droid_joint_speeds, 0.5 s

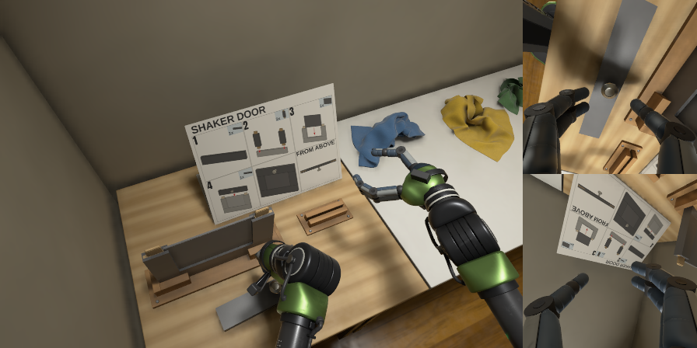R joints -12 -18 115 142 15 100, 551 -78 275, 72 60 -36, -70 64 -32, 60, tips 0 -39 146, 12 38 146, -12 38 147. L joints -25 -17 112 -35 -75 -118, 387 146 90, 0 0 -100, 83 56 0, 57, tips 0 38 146, 12 -37 146, -12 -37 147. Torso joints 800. Camera 152 217 858, 57 -8 -82, -12 -99 1

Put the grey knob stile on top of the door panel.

[-0.01, 0.00, -0.01, -0.05, -0.01, 0.06, 0.52, 0.000, 0.000, 0.000, 0.000, 0.000, 0.000, 0.000, 0.000, 0.000, 0.00, 0.00, 0.00, 0.00, 0.00, 0.00, 0.54, 0.000, 0.000, 0.000, 0.000, 0.000, 0.000, 0.000, 0.000, 0.000, 0.000]
